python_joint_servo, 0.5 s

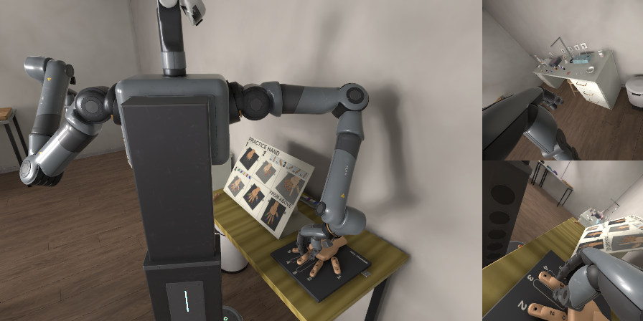R joints -3 94 -125 115 75 63 -42, -70 -398 65, 0 1 -100, 84 55 0, 11, tips 18 32 123, 25 60 125, 6 60 123, -14 43 56. L joints -6 42 46 140 63 -110 9, 373 450 441, 0 0 -100, -100 0 0, 96, tips 17 13 122, 29 -106 123, 6 -107 125, -18 -107 121. Torso joints 808. Base. Camera -716 -105 716, 91 -9 -42, -10 -99 0
right.servo_j([-0.045, 1.644, -2.174, 2.003, 1.311, 1.104, -0.738])
right.gripper.move(0.011)
right.move_thumb(0.018, 0.032, 0.123)
right.move_index(0.025, 0.060, 0.125)
right.move_middle(0.006, 0.060, 0.123)
right.move_ring(-0.014, 0.043, 0.056)
left.servo_j([-0.098, 0.734, 0.799, 2.438, 1.101, -1.920, 0.163])
left.gripper.move(0.096)
left.move_thumb(0.017, 0.013, 0.122)
left.move_index(0.029, -0.106, 0.123)
left.move_middle(0.006, -0.107, 0.125)
left.move_ring(-0.018, -0.107, 0.121)
torso.move(0.808)
base.move(0.000, 0.000, 0.000)

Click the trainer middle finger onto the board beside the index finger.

right.servo_j([-0.061, 1.595, -2.159, 1.973, 1.361, 1.131, -0.724])
right.gripper.move(0.000)
right.move_thumb(0.021, 0.062, 0.110)
right.move_index(0.024, 0.041, 0.118)
right.move_middle(0.006, 0.048, 0.117)
right.move_ring(-0.013, 0.043, 0.056)
left.servo_j([-0.097, 0.735, 0.798, 2.437, 1.100, -1.919, 0.163])
